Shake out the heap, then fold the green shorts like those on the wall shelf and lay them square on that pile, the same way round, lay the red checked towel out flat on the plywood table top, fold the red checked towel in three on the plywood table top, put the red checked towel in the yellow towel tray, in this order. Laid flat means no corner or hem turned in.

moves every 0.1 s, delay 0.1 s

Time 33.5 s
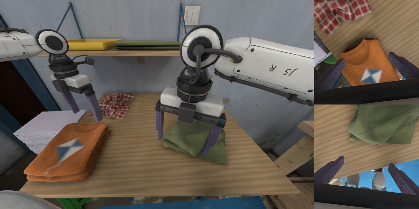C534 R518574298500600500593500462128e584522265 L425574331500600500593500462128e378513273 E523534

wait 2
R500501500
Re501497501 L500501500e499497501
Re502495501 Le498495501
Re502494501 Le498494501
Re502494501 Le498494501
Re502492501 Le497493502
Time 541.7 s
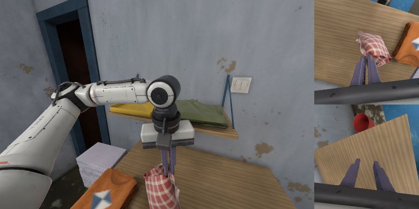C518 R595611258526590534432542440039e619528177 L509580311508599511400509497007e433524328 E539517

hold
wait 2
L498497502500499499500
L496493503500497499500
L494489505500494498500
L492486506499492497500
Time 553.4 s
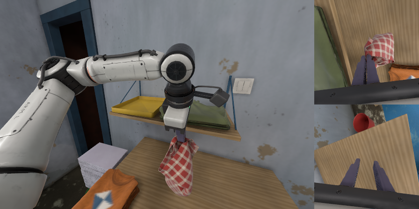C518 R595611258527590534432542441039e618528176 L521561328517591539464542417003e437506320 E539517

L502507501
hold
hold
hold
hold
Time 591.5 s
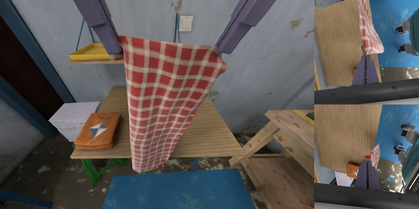C541 R529513299479596520501521402002e602491265 L480513299521596521501521402003e405482257 E500540

hold
hold
R500501500 L500501500500498500500
R499502500 L499502500499496500500
R499503500 L499503500498493499500
R499504499 L499503500498490498500
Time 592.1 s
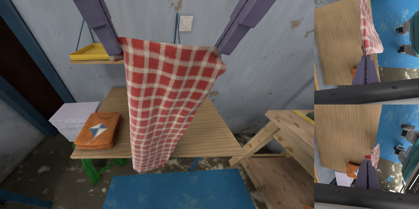C541 R529514299479596520501521402002e602491265 L480514299520596521505520402003e405482257 E500540

R499504499499500500500 L498504499497487498500
R498504499 L498505499497485499500
R498505499 L498505499497484499500
R498506499 L498505499496484498500e500496494
R498506499499500500500 L498505499496485498500
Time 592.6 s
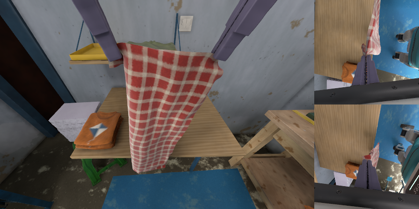C541 R528516299479596519501520402002e602492266 L479516298517596521532515406003e405481256 E500540

R498505500 L498505499497485498500
R499505500 L498506499497484498500
R499506499 L498506500496484498500
R498506499499499500500 L498505499496485498500
R498505499 L498505499496485498500
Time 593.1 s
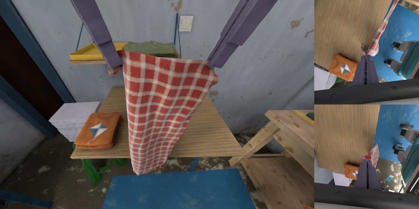C541 R527520299479596518501519402002e603493266 L478520298515597519559507419003e405480254 E500540

R498505499 L498505500497484498500e500502503
R499506499 L498505500497484499500
R499506500499500500500 L498506499497485499500
R499505500 L498506499497485498500
R499505499 L498505499498484498500
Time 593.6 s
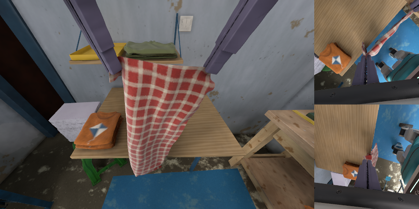C541 R526523298478596517501517402002e603494267 L478523298513598517580500440003e405480254 E500540

R499506499499500499500 L498505500498484499500
R500506499 L498505500498484499500e500502503
R500506500 L497506500498484499500e498503504
R499506500 L496506500497484499500e499500500
R500506499 L497506499497484499500
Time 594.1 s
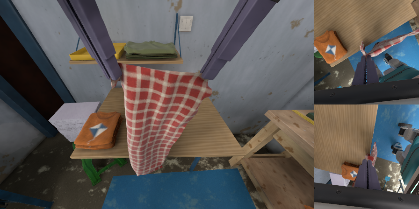C541 R525526298478596516501516401002e603495268 L477526297511598517594495466003e405480254 E500540

R501506499499500499500 L497505499498484499500e500501500
R501506499 L497505500498484499500e498504504
R500506500 L496506500498484499500e499502503
R501506500499500499500 L496506500498483499500
R502507499 L496505500498483499500
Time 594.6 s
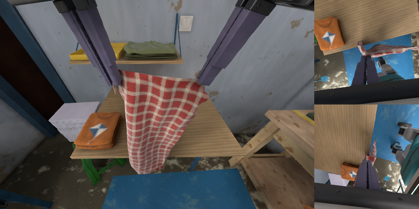C541 R524529298478596515502515401002e603496268 L476529297509598516600492496004e405481255 E500540

R502506499 L497505499498484499500
R502505500 L496505500498485500500
R502505500 L496504500498487500500e499504505
R503504500 L496503500499491500500
R503503500 L496502500499494500500
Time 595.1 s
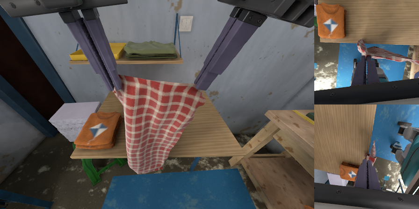C541 R523531297478596514502515401002e604497269 L476531297508599514597489522004e405480255 E500540

R503502500499501498500 L496501501
L496500501
R504501500
hold
hold
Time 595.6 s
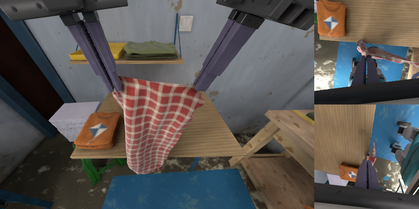C541 R523532297478597514501514401002e603497269 L476532296508599514596489525004e404481255 E500540

hold
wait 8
R503506500 L496505500500498501500
R503512500 L495511500500496501500
R502518500 L493517501500493501500
R501522499 L493522501500489501500
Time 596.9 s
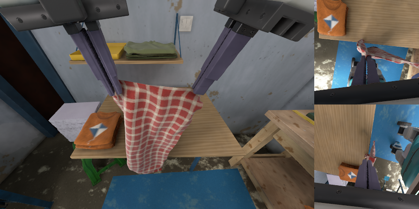C541 R522535297478597514501514401002e604498270 L476535296507599514595489529004e404482255 E500540

R501527499e505506501 L492526500499487500500
R501531499e505507501 L491530500499485500500
R501534499 L490532500499484500500
R501535499 L490534500499484501490
R501535499499500497500 L490534500499484501500e498501500
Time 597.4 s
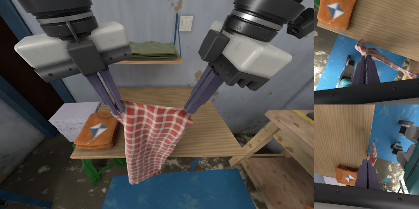C541 R520550297477596514501514401002e606503271 L474550296506599514585488551005e401484256 E500540

R502535499 L489534500500485501500e499500499
R503536498 L488534500500485501500e500501501
R504536499 L489534500499486501500
R505536499 L489534501499489502500
R506537499 L489535501500492503500
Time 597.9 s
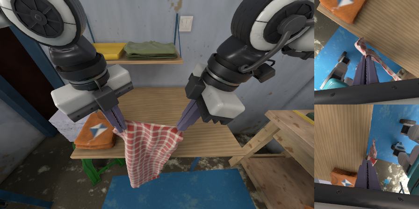C541 R517568297477596513501514401002e607509275 L472569296505599513570487570002e401485258 E500540

R507537499 L489535501500494503500
R507536500e498509506 L490534501500494503500e507502509
R507537500e497509506 L490534501500493503500
R507537499e496511507 L489535501500494503500
R507537499 L489535501500494503500e507509514
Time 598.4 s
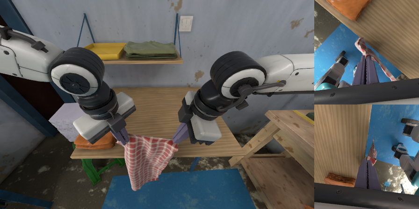C541 R516585297477596513501514401002e606516279 L471585296503599513564488576002e404487264 E500540

R507536499 L489535501500493503500e504516519
R508536501 L490534503500493503500e505516519
R509536503 L491533505500494503500e505519520
R512534508 L493531509501495503500e504522520
R514532512 L495530514e503527521
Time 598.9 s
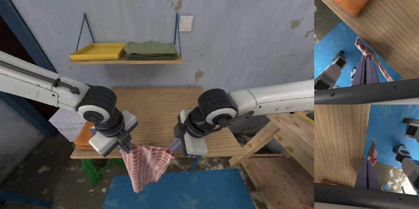C541 R515605298476596513502514401002e604524283 L470605297502599513558488581002e407496274 E500540

R516530516 L497528518e503529520
R518527519 L498525522
R519523522 L500521525e509521514
R521520525 L501517526e506524513
R522516527 L502513528e508521512
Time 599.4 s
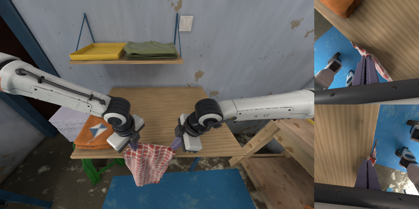C541 R518617307476596513502514401002e605532284 L474617306502599513557488581002e411510284 E500540

R523512528 L503509530
R524509528 L504506531
R524507529 L504505531
R523505526 L503504528
R521505522 L501503525
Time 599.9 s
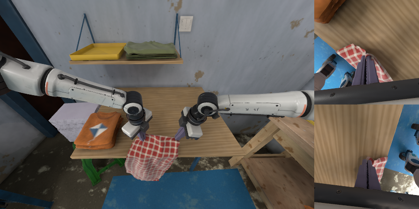C541 R525622324476596513502514401002e606535283 L481622322501599513557489581002e417519290 E500540

R519505518 L499502520
R517504513500501496500 L496502515
R514503507 L493501510
hold
hold
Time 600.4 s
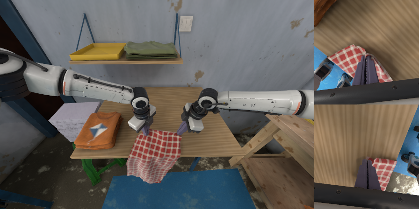C541 R529623331477596514502514401002e606537283 L484623329502599513557488581002e422522293 E500540

hold
hold
hold
hold
hold
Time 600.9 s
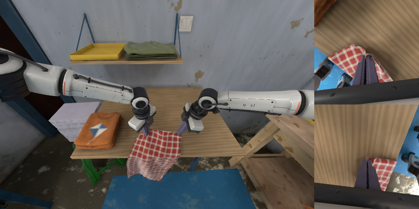C541 R529623331477596514502514401002e606537284 L484623329502599514557488581002e422522293 E500540

hold
hold
hold
hold
hold
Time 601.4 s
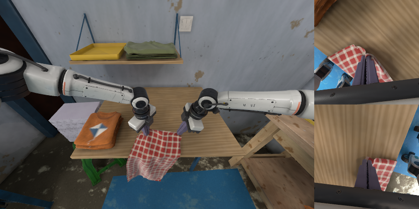C541 R529623331477596514502514401002e606537284 L484623329502599514557488581002e422522293 E500540

hold
hold
hold
hold
hold
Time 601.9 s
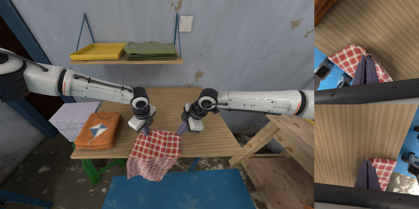C541 R529623331477596514502514401002e606537284 L484623329502599514557488581002e422522293 E500540

hold
hold
hold
hold
B506500500
B518500500
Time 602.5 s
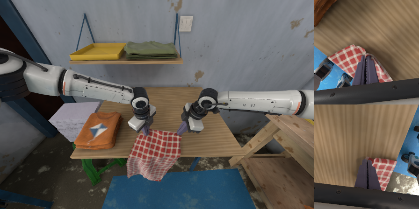C541 R529622331477596514502514401002e606537284 L484623330502599514557488581002e422523293 E500540

L490502504 B534500500
B546500500
B553500499
B555500499
B551500500
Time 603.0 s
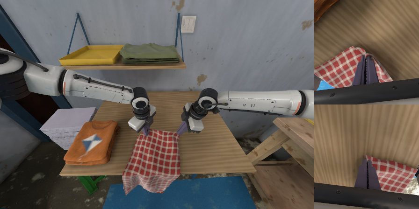C541 R529623331477596514502514401002e606537280 L484623329502599514557488581002e422523289 E500540

B541500500
B527500500
B511500500
hold
hold
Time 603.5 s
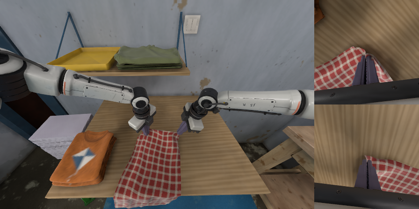C541 R529623330477596513502514401002e606536283 L484623329502599513557488581002e422522292 E500540

hold
hold
hold
hold
R500500500500500500500 L500500500500500500500
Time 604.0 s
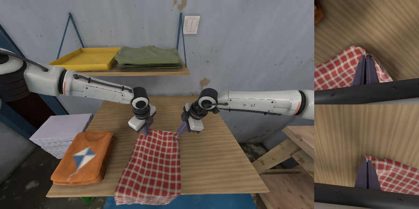C541 R529623331477596514502514401002e606537284 L484623329502599514557488581002e422523293 E500540

hold
hold
hold
hold
hold
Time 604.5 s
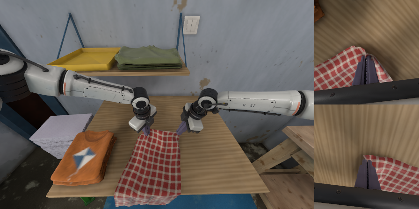C541 R528622331476596514502515401002e606537284 L485623329502599513558488581002e422523293 E500540

hold
hold
R504501502 L497501503501501501500
R505502505501500499500 L496501506502503501500
R505503508502500498500 L496502508503507501500
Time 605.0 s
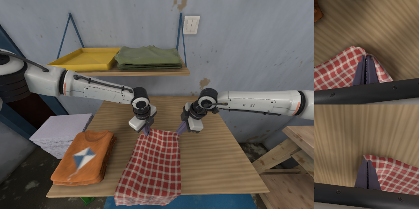C541 R528622331476596514502515401002e606537284 L485623330502599514559487580002e422523293 E500540

R505504510503501498500 L496503510504510501500
R506505511504501498500 L496504513505512500500
R507505513504500498500 L496503515506514500500
R507505514504500498500 L495503515506515501500
R507505515505501498500 L495504516506515501500e495501499
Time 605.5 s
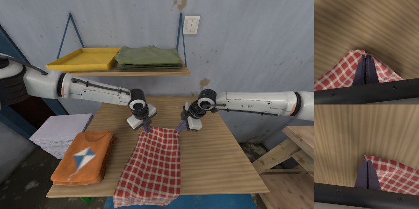C541 R529624337476595520502521402002e605538284 L485625336507597521575481563002e420525293 E500540

R507506515505501498500 L495504516506515501500
R508506515505501498500 L495503516507515501500
R508506515504501498500 L494504516507514501500
R507506515504501498500 L494505516506514502500
R507506514504501498500 L494505517506514503500
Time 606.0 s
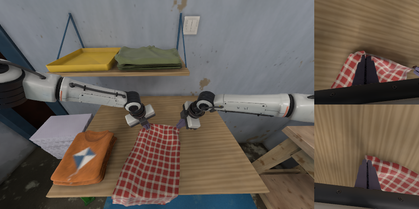C541 R530627345477593528501529404002e604540285 L485627343514595529590475537002e417527292 E500540

R507506515504501498500 L495505516507515504500
R507506515503501498500 L495505516507515504500
R507507514503501498500 L495505516506514504500e502503501
R506506514503500498500 L495505516506514505500e503502501
R507506514503501498500 L495504515506514505500e502503501
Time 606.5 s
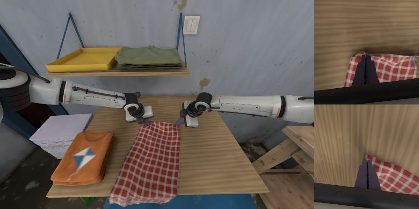C541 R530629352477591534501535406002e602542286 L484629351518592534597478508002e417530293 E500540

R506505513503501498500 L495504514506513504500
R506505511503501499500 L496504512505511503500
R505504508 L496503510504508502500
R506503506 L496502507503505502500
R505502504
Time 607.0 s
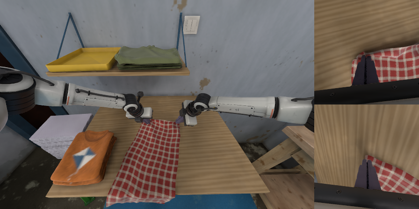C541 R531631357477590537501539408002e600544287 L484631356521590538598483486002e417532293 E500540

L495500503
hold
hold
hold
hold
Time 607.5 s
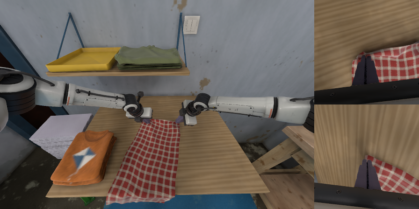C541 R531631358477590537501539408002e600544287 L484631357521590538597483485002e417533293 E500540

hold
hold
L496500501500500501511
hold
hold
hold
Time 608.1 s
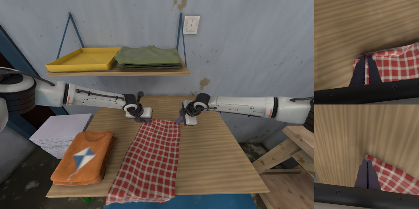C541 R532632358478590537501538408002e600544287 L483632357520590538598484485013e417533293 E500540

R500499501501500499500
hold
R500500500
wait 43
L500500500500500500513
hold
hold
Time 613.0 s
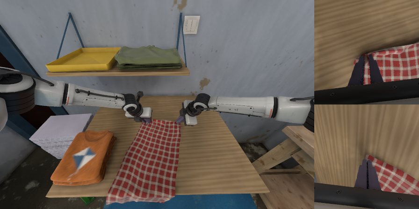C541 R532631358479590538501539408002e600544287 L483631357520590538598484485013e417532293 E500540

hold
hold
hold
hold
hold
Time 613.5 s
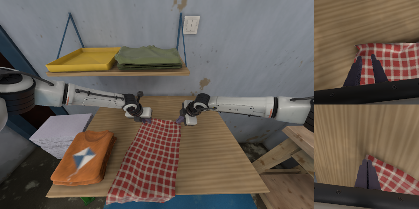C541 R532631358479590538501539408002e600544287 L483631357520590538598484485026e417532293 E500540

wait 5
L498498500
L496495501
L496494502501504500500
L496494502502508501503
L496494502502513501500
L496495502502516501504
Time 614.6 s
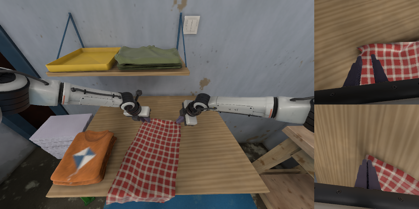C541 R532631358479590538501539408002e600544287 L481629358522590538597485479026e415532292 E500540

L496496501502518502500
L497496501503518502504e491503497
L496497501503518502500e490504496
L496497501503518501500e491507497
L496496501502518501500
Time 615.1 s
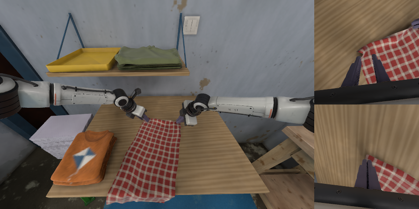C541 R532632358479590538501539408002e600544287 L479627359531589534585490448031e409534290 E500540

L496496501503518502503
L496497500503518502500
L496497500503518502500
L496498500503518501500
L496498500503518501504
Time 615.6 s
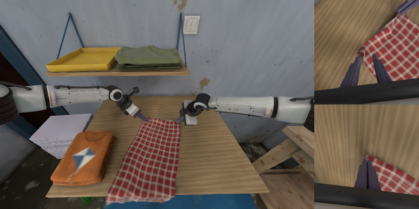C541 R532631358479590538501539408002e600544287 L477625359539588526563495422034e405539288 E500540

L495499500504518500500
L495500499505518499500
L494501499506517499500e494508496
L494501499506517499504e496507497
L495501499505518499500
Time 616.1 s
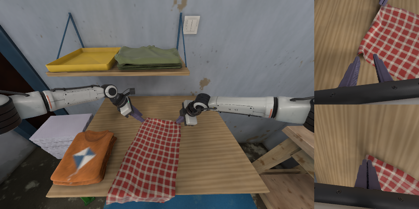C541 R532632358479590538501539408002e600544287 L475625358546587519534502406038e402545287 E500540

L495502499505517499500
L495501499505516499500
L495501499504513500500
L497501499503509500500
L499500500502506500500
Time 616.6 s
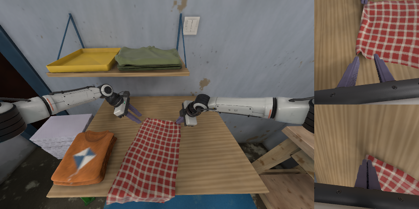C541 R532632358479590538501539408002e600544287 L472626358552585511504511401042e402550286 E500540

hold
hold
hold
L501502502499500500500
L504504504499501500500
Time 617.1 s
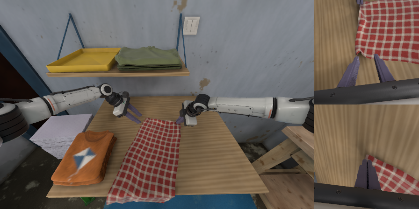C541 R532632358479590538501539408002e600544287 L471626358553584510499513401042e402551286 E500540

L507506506499501500500
L508507507498501500500
L509508507497501500500
L511509507498501500500
L510510507498501500500
